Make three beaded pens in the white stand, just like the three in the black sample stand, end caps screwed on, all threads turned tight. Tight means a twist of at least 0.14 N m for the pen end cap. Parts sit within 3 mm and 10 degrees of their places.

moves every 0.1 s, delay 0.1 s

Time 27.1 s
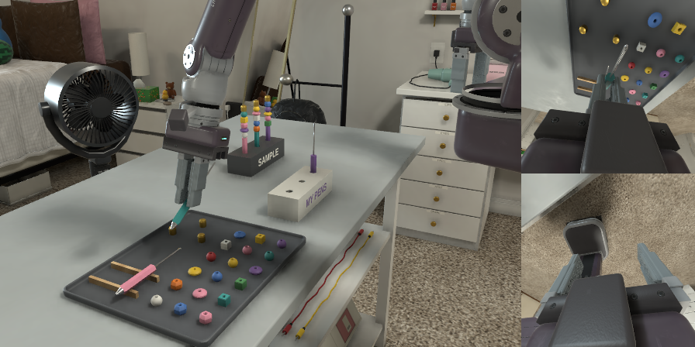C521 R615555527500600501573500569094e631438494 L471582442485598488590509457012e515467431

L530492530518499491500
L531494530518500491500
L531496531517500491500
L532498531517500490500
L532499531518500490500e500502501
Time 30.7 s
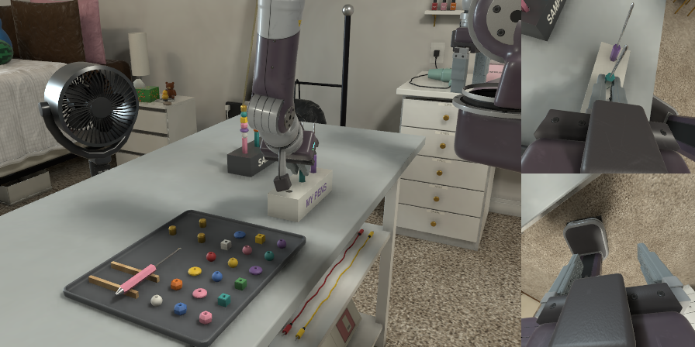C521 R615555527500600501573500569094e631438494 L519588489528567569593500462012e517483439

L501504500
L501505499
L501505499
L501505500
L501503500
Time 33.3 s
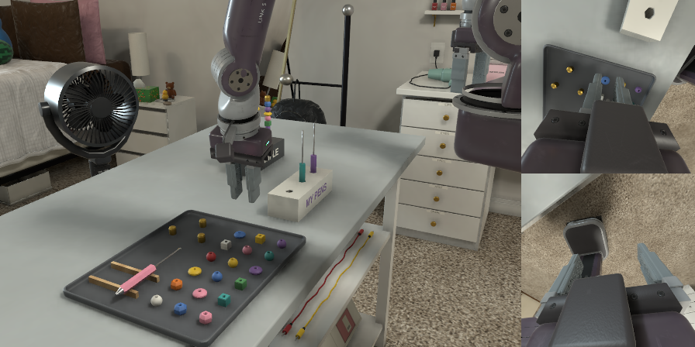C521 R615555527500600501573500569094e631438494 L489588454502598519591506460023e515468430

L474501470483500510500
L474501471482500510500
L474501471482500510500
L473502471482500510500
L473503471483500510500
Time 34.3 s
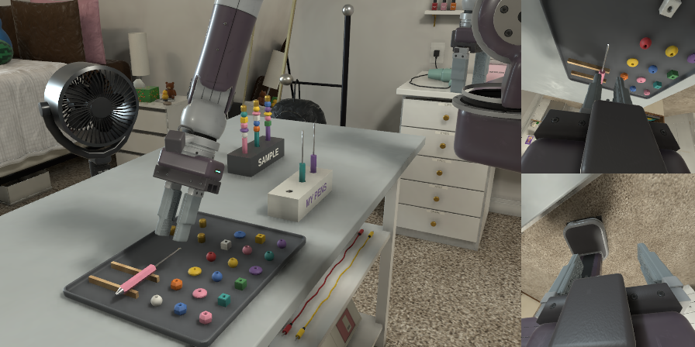C521 R615555527500600501573500569094e631438494 L460592421469585457589509455023e508484432

L484502482489501507500
L490501489492501505500
L495499495
hold
hold
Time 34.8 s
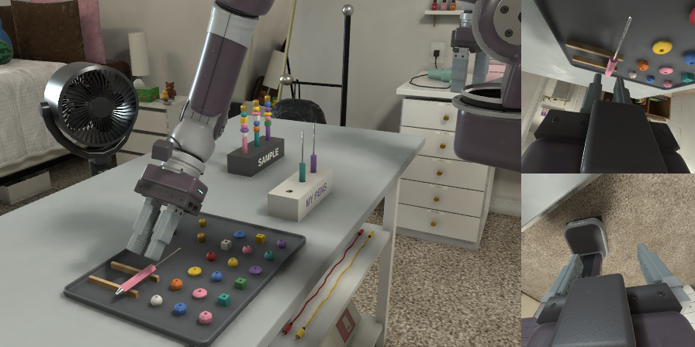C521 R614555527500600501573500569094e631438494 L453593414462575445587510453023e506490433

hold
L500507498499500501500
L499515496499499501500
L500515497
L500510498
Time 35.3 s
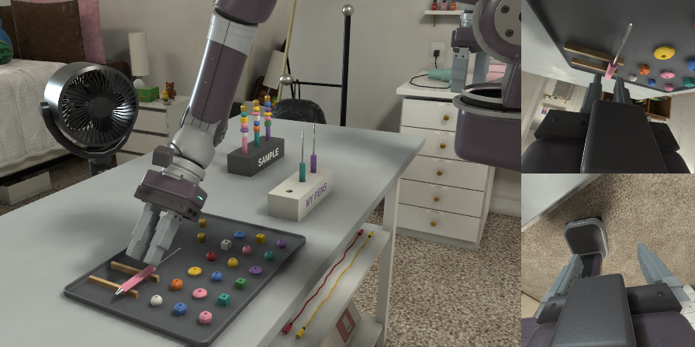C521 R615555527500600501573500569094e631438494 L453598413462574444588510453023e505495433

L500508498
L500507498
hold
hold
L501499500
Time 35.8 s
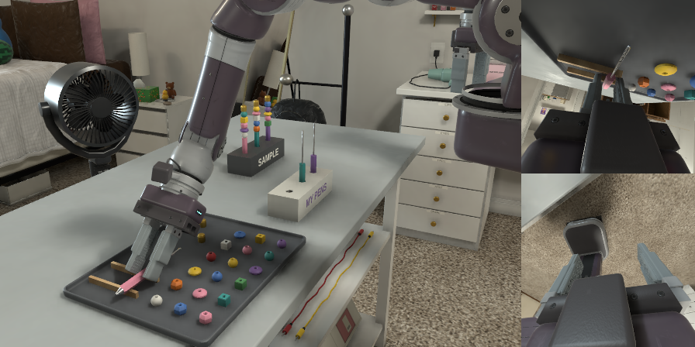C521 R614555527500600501573500569094e631438494 L452602413462574444588510453023e505498433

L501499500500500500477
hold
hold
hold
L502494500
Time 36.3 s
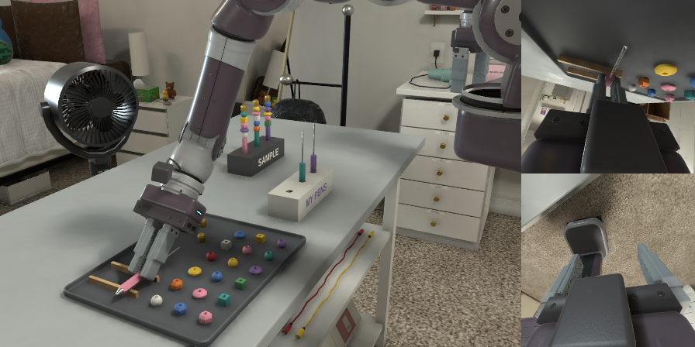C521 R614555527500600501573500569094e631438494 L452602413462574444588510453012e505498433

L503483501
L507478507504500498500
L515481514511500494500
L520483520515500492500
L522484522516500491500
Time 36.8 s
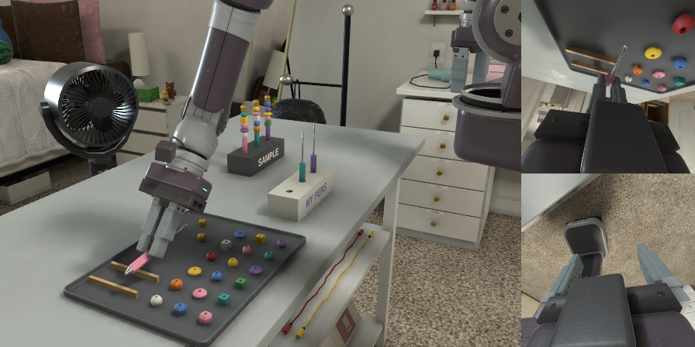C521 R615555527500600501573500569094e631438494 L458593418466583455588511454012e508484432

L523484523517499491500
L523485523517499490500
L523485524517500490500
L523486524517500491500
L524487524517500491500
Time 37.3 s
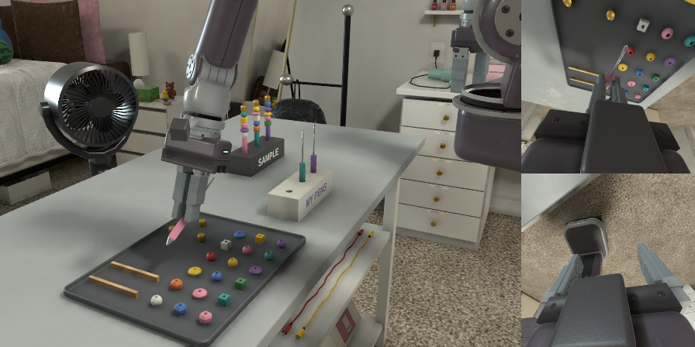C521 R614555527500600501573500569094e631438494 L470585431481597482590509457012e513469428

L525489525517500490500
L524491526517500490500
L525493527518500491500
L524494527518500491500
L525496527518500491500
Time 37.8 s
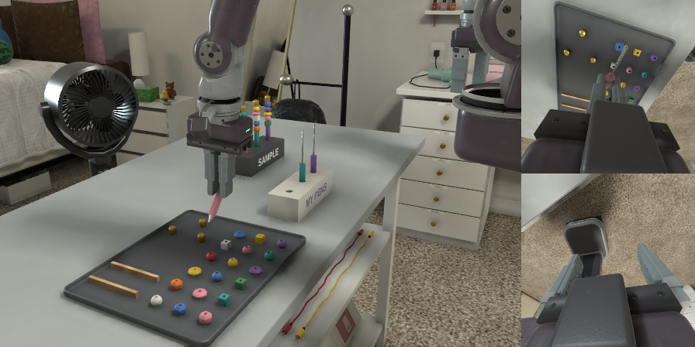C521 R615555527500600501573500569094e631438494 L483580445498599512591506460012e516462426

L525497527518500491500
L525498528518500491500
L526498528517500491500
Re500500499 L525498527517500491500e494507502
L525498527518500491500
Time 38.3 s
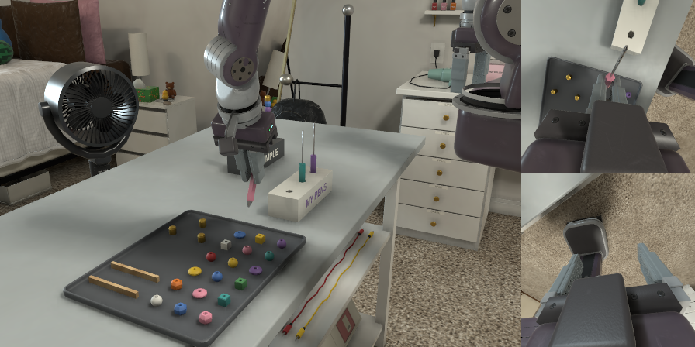C521 R615555527500600501573500569094e631438494 L497580460515590541592503461012e515464426

L525498527518499492500
L524497527517499492500
L523497524516500492500
L520498520514500493500
L514498514510500496500
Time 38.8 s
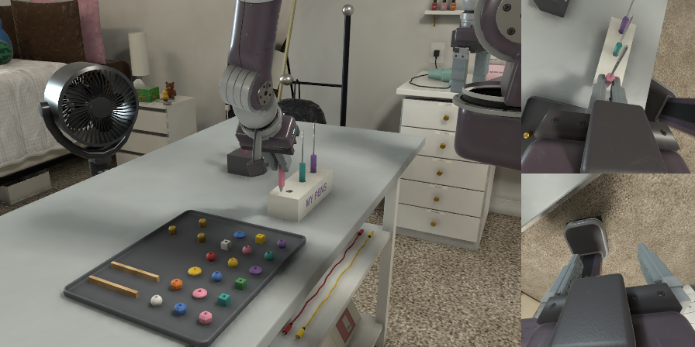C521 R615555527500600501573500569094e631438494 L510579474527571565593500462012e512471428

L507498508506500498500
hold
hold
L501499499
hold
hold
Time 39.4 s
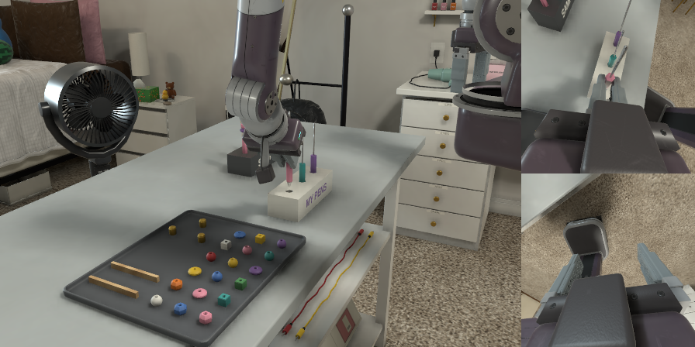C521 R615555527500600501573500569094e631438494 L512579476528567568593500462012e512473428

hold
L501502500
L502504500
L501504500
L501504500
L501504500
L500504499
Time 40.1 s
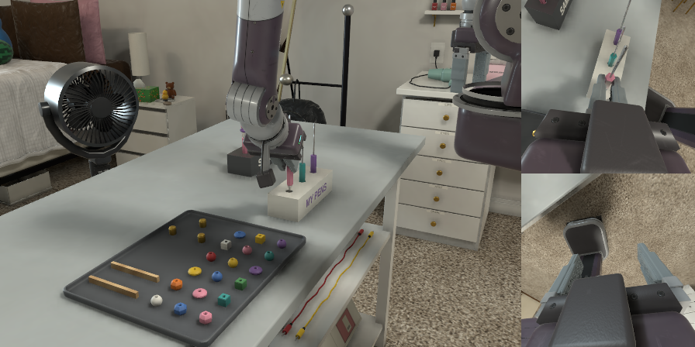C521 R615555527500600501573500569094e631438494 L512581476528567568592500462012e511475429

L500505499
L501505499
L501504500
L501504500
L501504499
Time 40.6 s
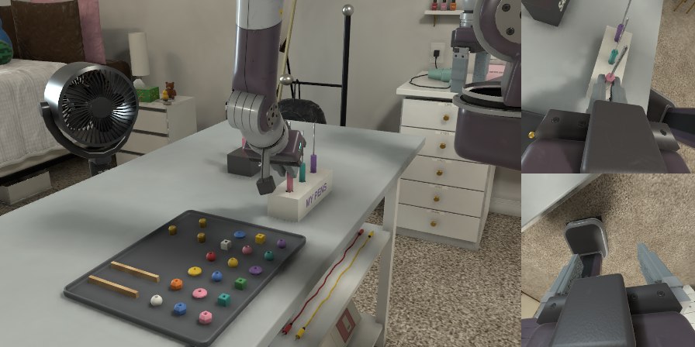C521 R615555527500600501573500569094e631438494 L512584476528567568593500462012e510478430

L501504499
L501505499
L501505500
L501505500
L501504499
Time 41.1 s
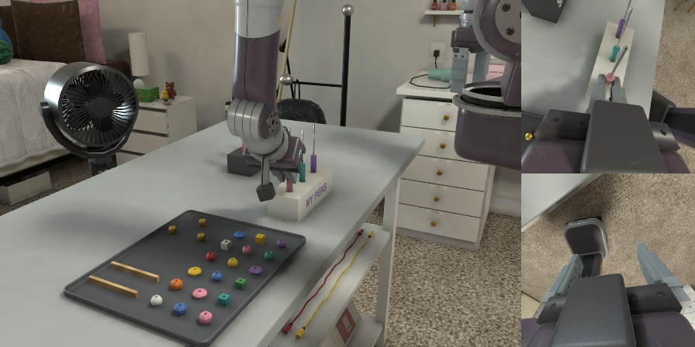C521 R614555527500600501573500569094e631438494 L512587476528567568593500462012e509481430

L501504499
L501505500
L501505500
L501504499
L501504499
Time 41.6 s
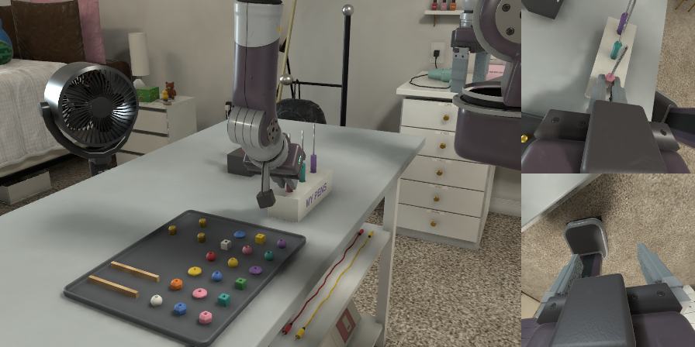C521 R614555527500600501573500569094e631438494 L512590476528567568593500462012e509484430

L501504500
L501502500500500500500
hold
hold
L501499499500500500511
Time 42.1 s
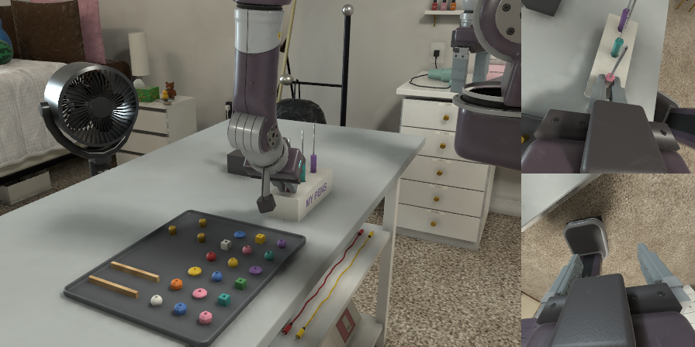C521 R615555527500600501573500569094e631438494 L512592476528567569593500462012e509485430

hold
hold
L501499500
L500499498
L497495490
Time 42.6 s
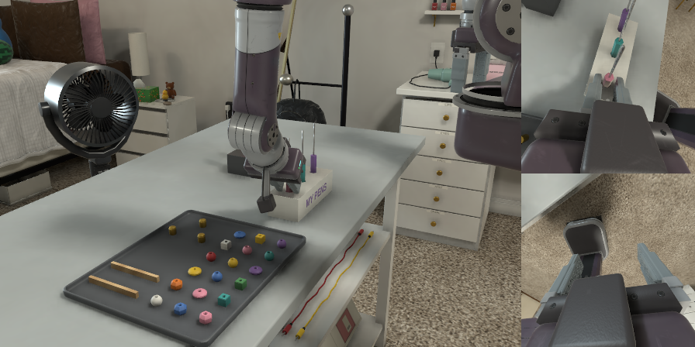C521 R615555527500600501573500569094e631438494 L512592476528567569593500462023e509485430

L493491481500499500504
L488494476497495499500
L485498475493490497500
L483502475491487496500
L481503475491485497500
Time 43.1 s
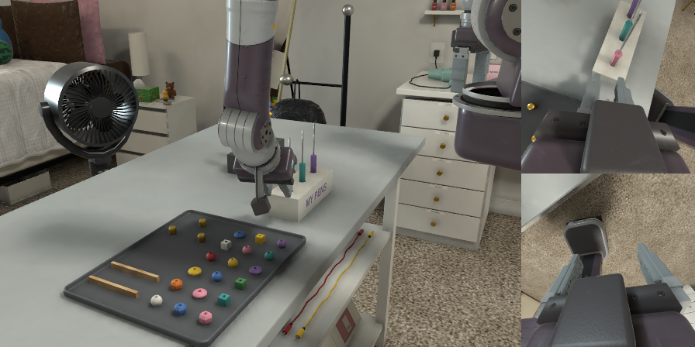C521 R615555527500600501573500569094e631438494 L504590463521572566597494475027e507481420

L481504475491485497500
L482504474490485497500
L482504474490485497500
L482504474490486497500
L482504474490485497500
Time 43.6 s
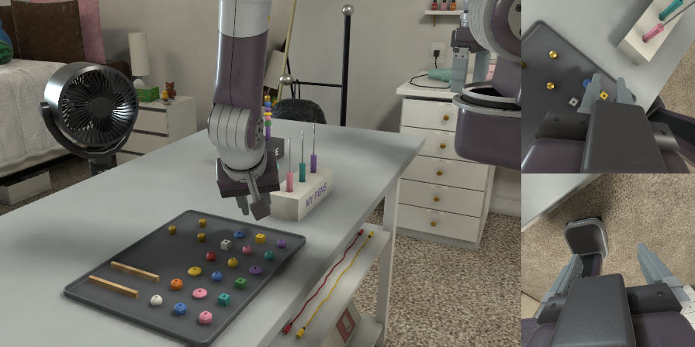C521 R615555527500600501573500569094e631438494 L495592451509581558599487502027e506479414

L481503474490485497500
L482503474490485497500
L483504474491485497500
L482504473490485497500
L482503473490485496500
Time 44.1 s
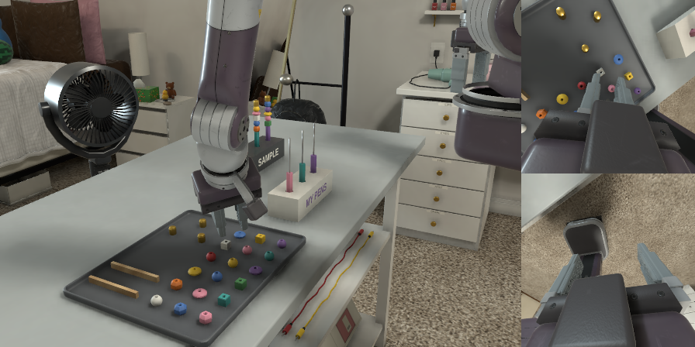C521 R614555527500600501573500569094e631438494 L483595435500591542592484535027e505477408

L482503473490485497500
L483504473490485497500
L483503474490485497500
L483503473490485497500
L483503473490485497500
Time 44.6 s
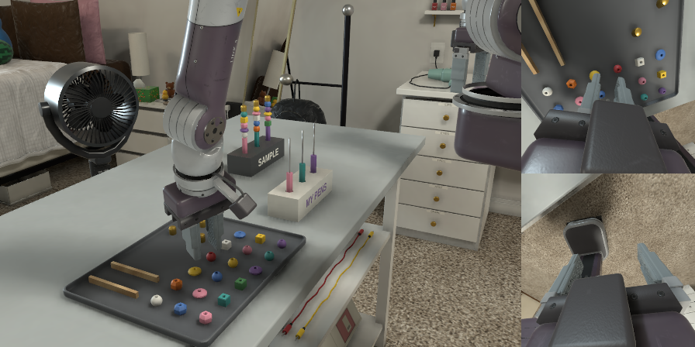C521 R614555527500600501573500569094e631438494 L473597420496597525577487562027e503477404

L483503473490485497500
L483503473490485497500
L484503473490485497500
L485502476491486497500
L486502478491488497500
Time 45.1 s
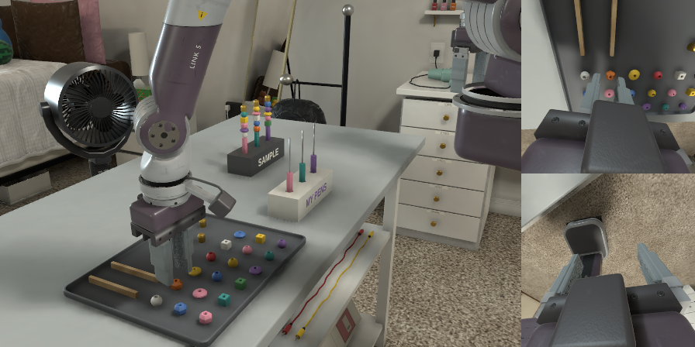C521 R614555527500600501573500569094e631438494 L464599406498600508556495582027e500481402

L490501482493491498500
L494500488495493500500
L498499494
hold
hold
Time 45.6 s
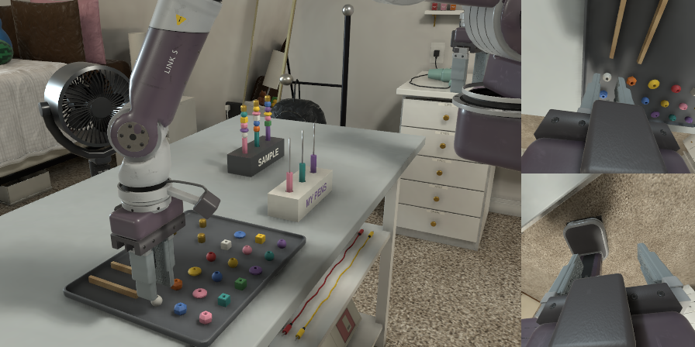C521 R614555527500600501573500569094e631438494 L460600400499600500547500588027e499484401

hold
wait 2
L500506500500500499500
L500513499
L501513499
L501508500
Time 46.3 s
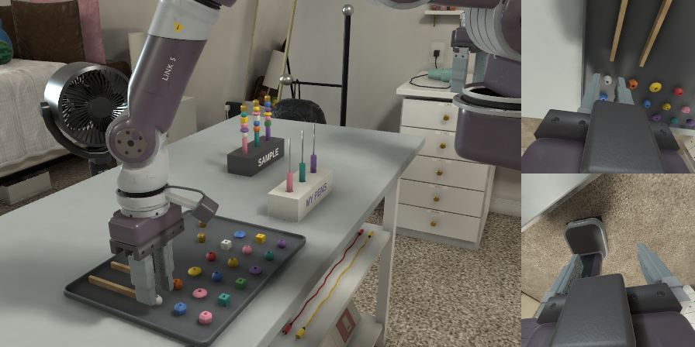C521 R614555527500600501573500569094e631438494 L460604400501600500547500588027e498488401

L502503500
L501500500
hold
L501499500500500500485
hold
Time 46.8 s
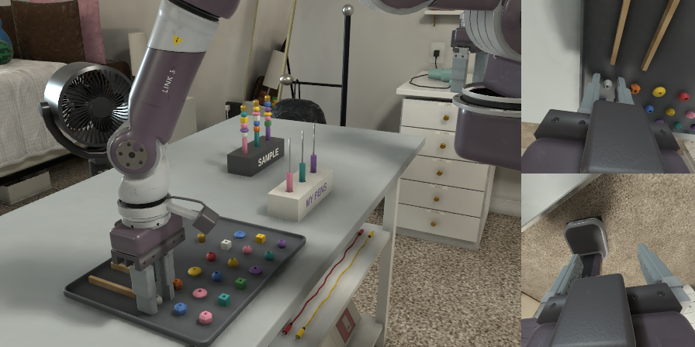C521 R614555527500600501573500569094e631438494 L460605400501600500547500588022e498489401

hold
hold
L501496500
L502487502
L505477506
L514473519
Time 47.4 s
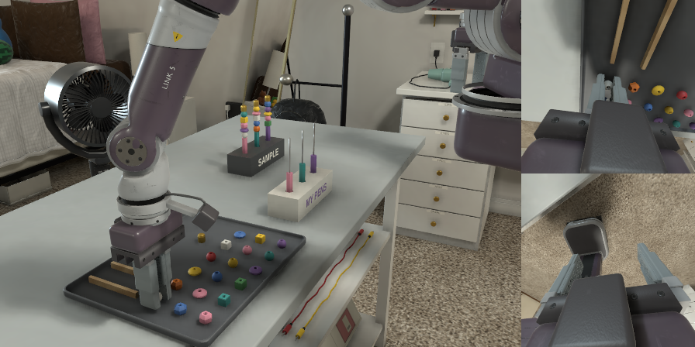C521 R614555527500600501573500569094e631438494 L461602401500600500547500588014e499484402

L522473532
L526474539
L528476541
L528476541
L528476541
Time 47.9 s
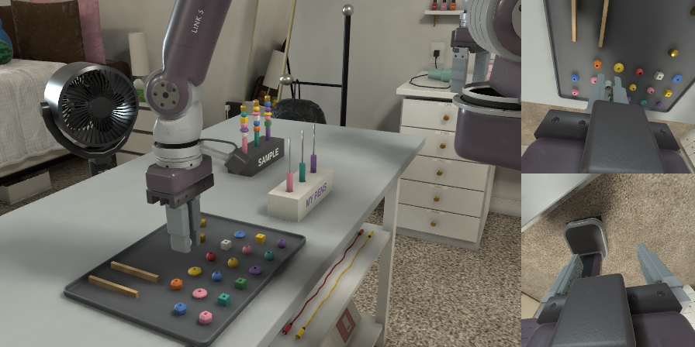C521 R614555527500600501573500569094e631438494 L473588419500600500547500588014e508468415

L528476540
L528476541
L528476541
L528476541
L528476542
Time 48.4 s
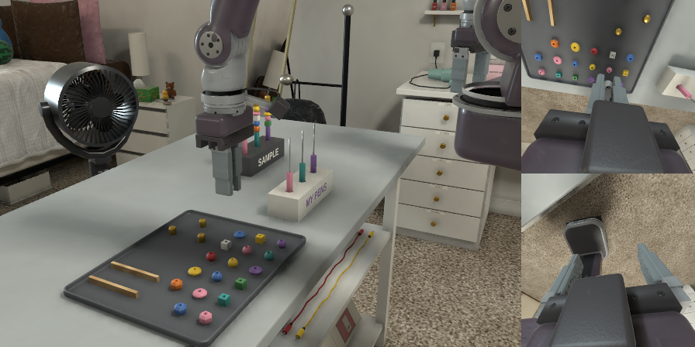C521 R615555527500600501573500569094e631438494 L488575442500600500547500588014e521456428

L528476542
L528479541
L528481542
L527486541
L526492538
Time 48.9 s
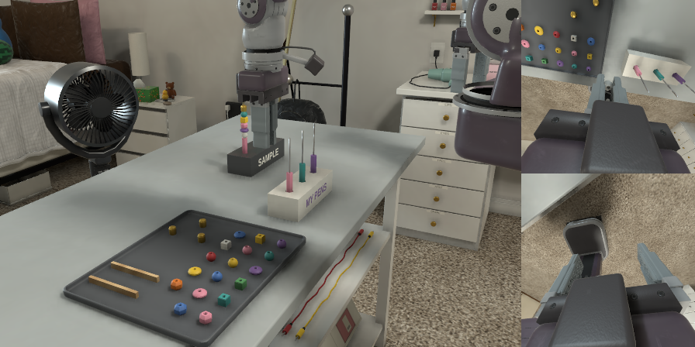C521 R615555527500600501573500569094e631438494 L503564465500600500547500588014e535450439

L520496529
L513499519
L506500510
L502500502500500500500
hold
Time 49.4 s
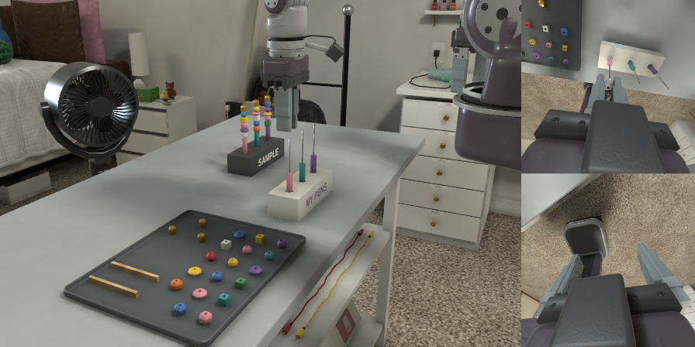C521 R615555527500600501573500569094e631438494 L511563476500600500547500588014e539451444

L501499499
hold
L501501500
L502503500
L503504500
L503504499
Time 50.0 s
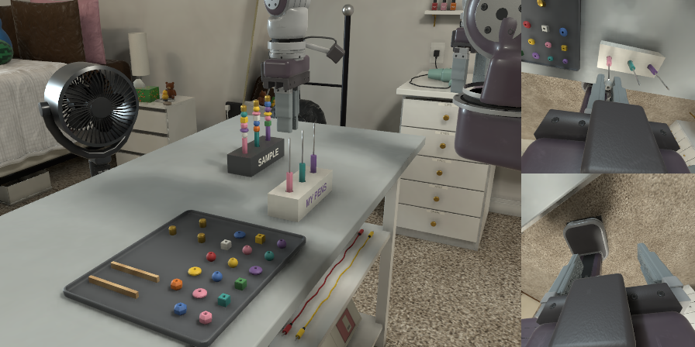C521 R615555527500600501573500569094e631438494 L511564476500600500547500588014e539452444

L503504499
L503504500
L502505500
L501505499
L500504499
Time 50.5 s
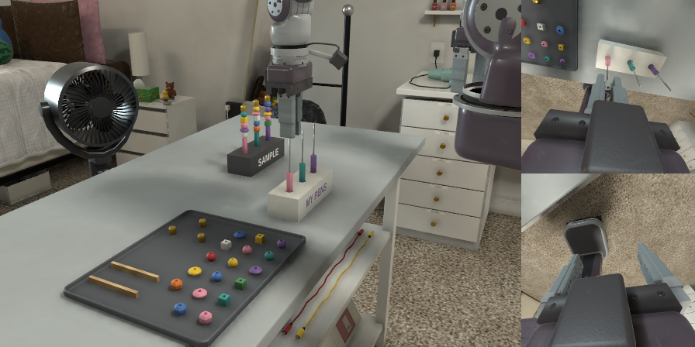C521 R615555527500600501573500569094e631438494 L512567477500600500547500588014e538453446

L500504499
hold
hold
hold
hold
hold
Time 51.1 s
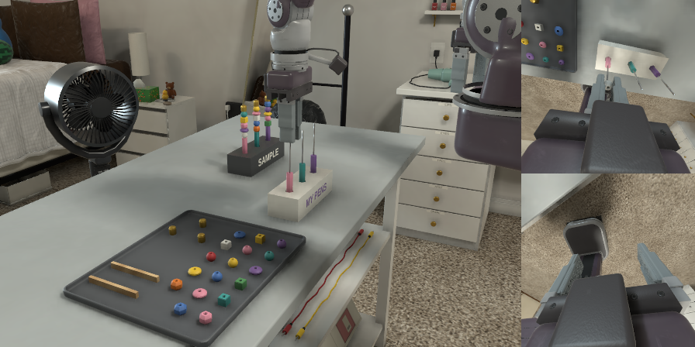C521 R615555527500600501573500569094e631438494 L512568477500600500547500588014e538454446

hold
L500500498
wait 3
L501509499
L501520499
L500527500
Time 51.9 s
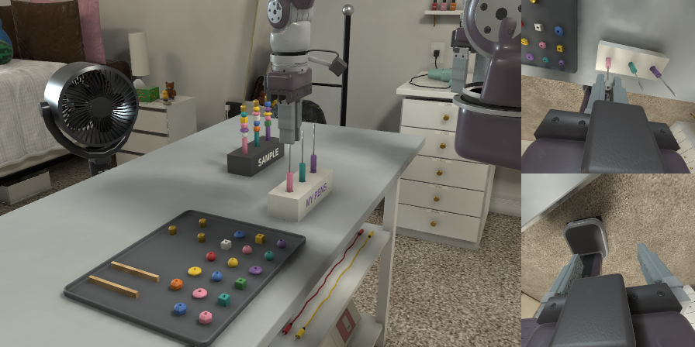C521 R615555527500600501573500569094e631438494 L512572476500600500547500588015e536457448

L500528500
L501523499
L501517498500500500510
L501509499
hold
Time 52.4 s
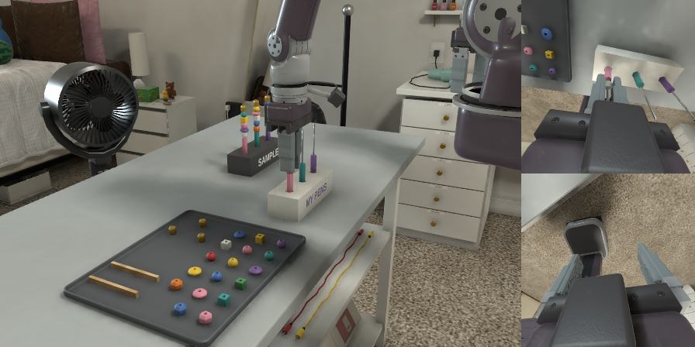C521 R615555527500600501573500569094e631438494 L512584476501600499547500588014e533464452

hold
L500497499
L500487499
L500474499
L501460499
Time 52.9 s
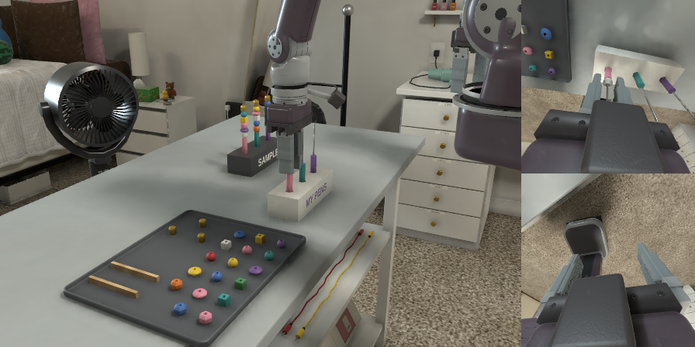C521 R615555527500600501573500569094e631438494 L512581477500600500547500588024e534461450

L500454496500500500507
L496462483
L491477468
L488497458
L487514453
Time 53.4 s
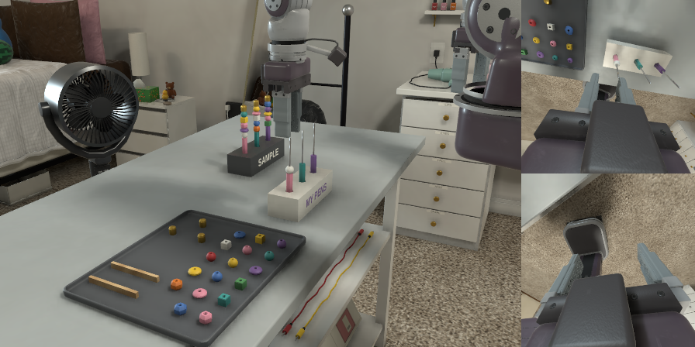C521 R615555527500600500573500569094e631438494 L510563470500600500548500588031e538449440

L488525454
L489531457
L489534458
L490534459
L490534458500500501500
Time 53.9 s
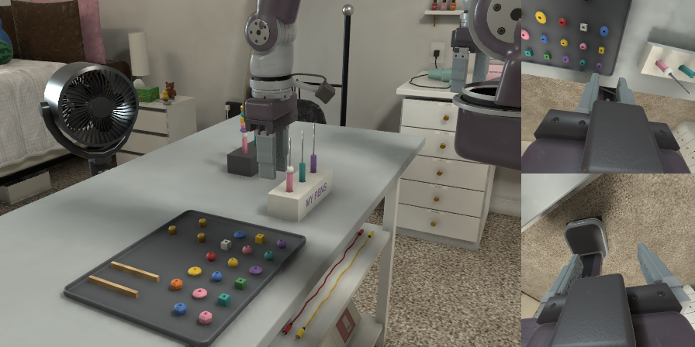C521 R615555527500600501573500569094e631438494 L502579444501600500547500588031e522458430

L490534459
L490533461
L491530464
L494522473
Re500500499 L496514482e486513488
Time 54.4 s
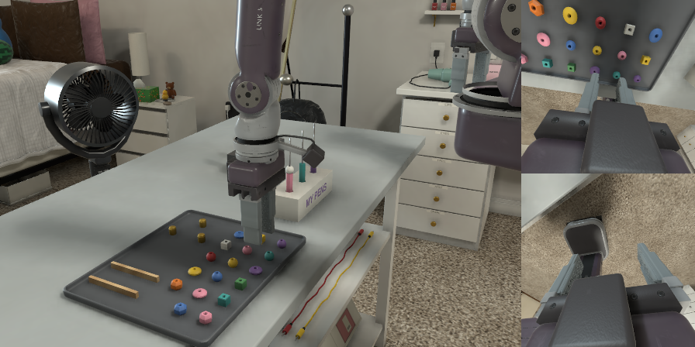C521 R614555527500600501573500569094e631438494 L496596424501600500547500588031e509471419

L498507491
hold
hold
hold
hold
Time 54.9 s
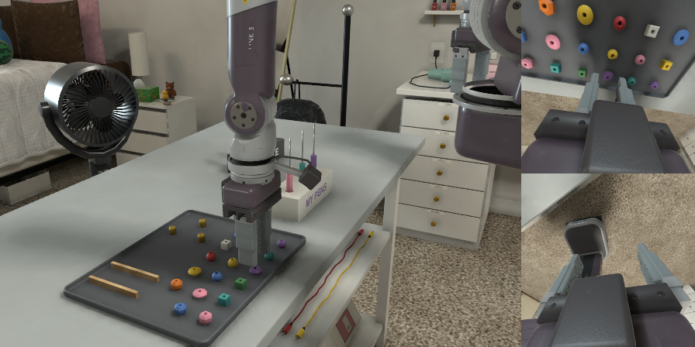C521 R614555527500600501573500569094e631438494 L495599421500600500547500588031e507473418

L501507499
L501514498
L501513499
L501509499
L501504499
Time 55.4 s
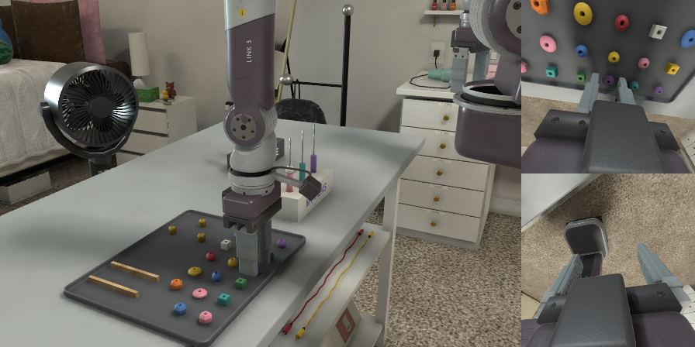C521 R614555527500600501573500569094e631438494 L495604420500600500547500588031e505478418

L501501500
hold
L501499500500500500485
hold
hold
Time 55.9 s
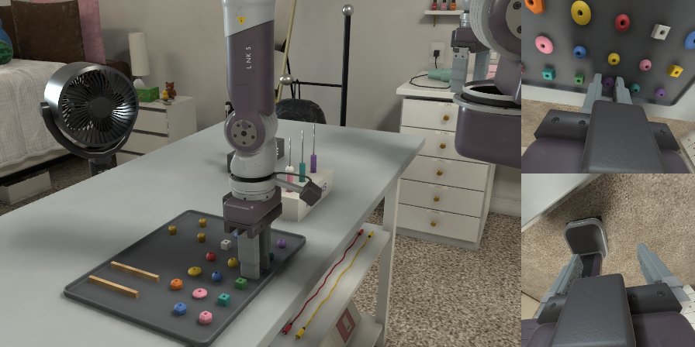C521 R614555527500600501573500569094e631438494 L495605420500600500547500588018e504479418

hold
L501497500
L501488501
L502477504
L505470516
L508467529
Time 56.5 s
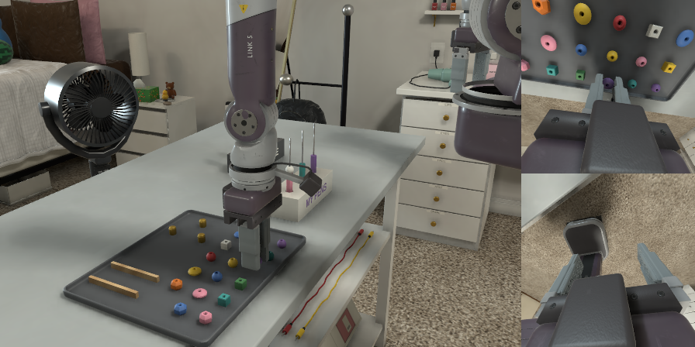C521 R614555527500600501573500569094e631438494 L496598422500600500547500588019e509470420

L510466536
L511466538
L511467538
L511467538
L511467538
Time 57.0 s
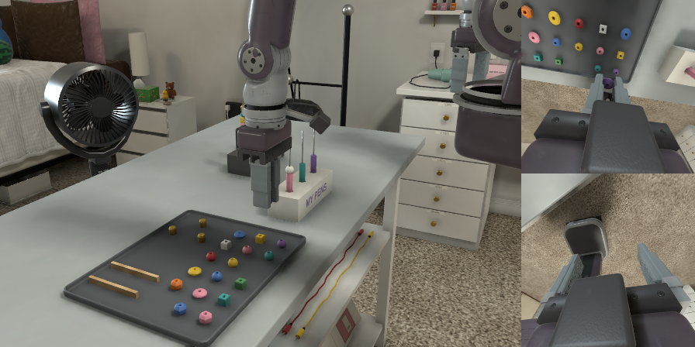C521 R615555527500600501573500569094e631438494 L501580442499600500547501588019e524456432

L510467540
L511469542
L512474543
L511481543
L511489541
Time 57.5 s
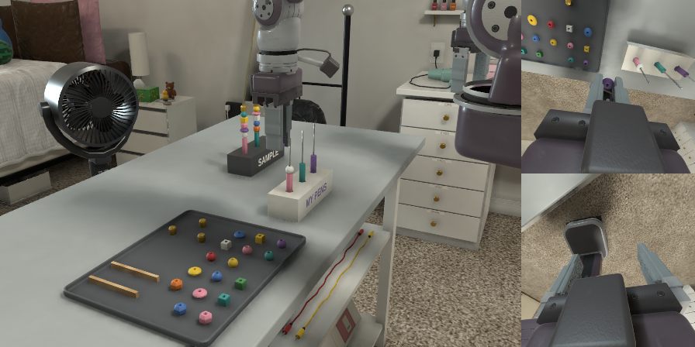C521 R615555527500600501573500569094e631438494 L507564464500600500547501588019e537449439

L508495531
L505499520
L503500509
hold
L501499500
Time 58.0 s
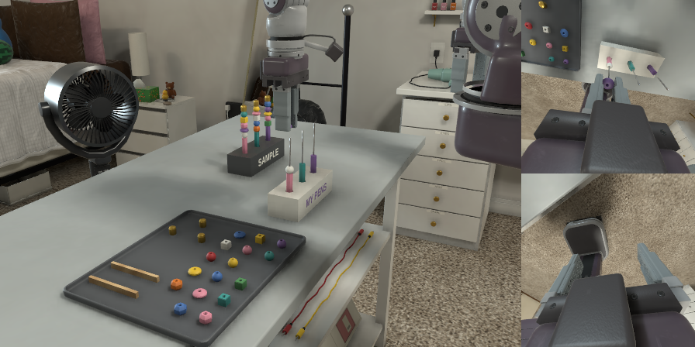C521 R615555527500600501573500569094e631438494 L510563477500600500547500588019e539451444

hold
hold
hold
L501500499
L502502498
L502504498
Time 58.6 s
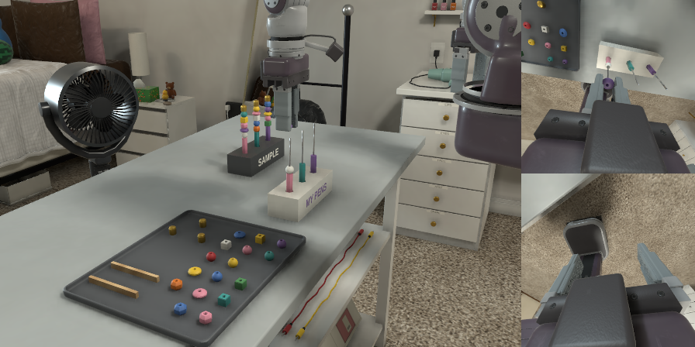C521 R615555527500600501573500569094e631438494 L511563477500600500547500588019e539451444

L503505498
L503505498
L503504498
L502504499
L502504499
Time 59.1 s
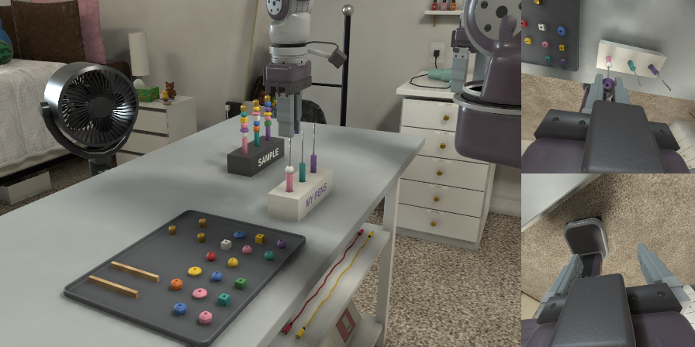C521 R615555527500600501573500569094e631438494 L512566476500600500547500588019e538452445

L501505499
L501505499
L500503499
hold
hold
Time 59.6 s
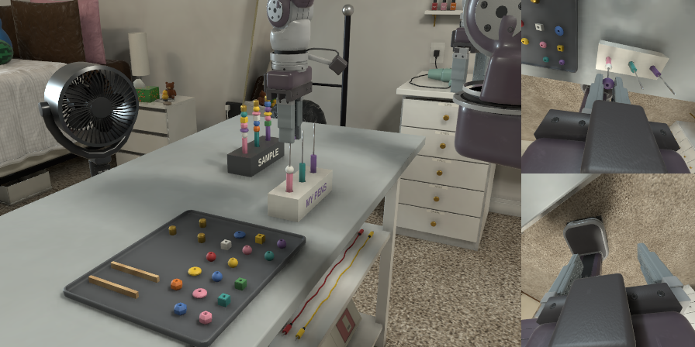C521 R615555527500600501573500569094e631438494 L512568476500600500547500588019e538454446

L501507499
L501516500
L500522500
L500523499
L500518499
